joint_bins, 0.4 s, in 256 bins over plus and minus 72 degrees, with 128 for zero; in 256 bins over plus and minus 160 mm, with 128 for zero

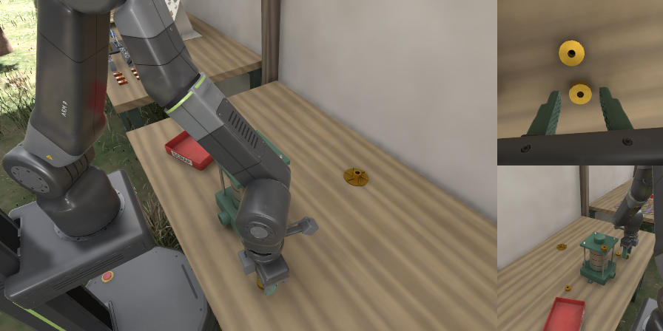R joints 44 45 97 0 38 -37, 342 -360 34, 0 0 -100, -12 -99 0, 46. Torso joints 433. Camera 206 -574 604, 34 63 -70, 86 -51 -4

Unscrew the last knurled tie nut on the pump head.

127 109 124 128 151 194 106 128
